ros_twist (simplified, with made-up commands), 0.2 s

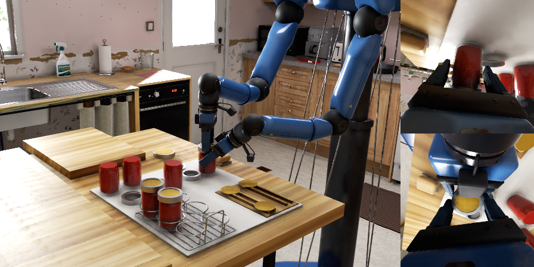R 579 -15 118, 0 1 -100, 64 77 1, 69. L 576 -10 63, 41 -60 -68, 83 56 0, 77. Base. Camera 1396 1382 669, -47 -83 -30, -87 49 1

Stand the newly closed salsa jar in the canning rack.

right_twist: {linear: {x: -0.002, y: 0.001, z: -0.003}, angular: {x: 0.00, y: -0.01, z: -0.35}}
right_gripper: {position: 0.061}
left_twist: {linear: {x: 0.006, y: -0.006, z: 0.002}, angular: {x: 0.00, y: 0.00, z: 0.00}}
left_gripper: {position: 0.051}
cmd_vel: {linear: {x: 0.000, y: 0.000}, angular: {z: 0.00}}
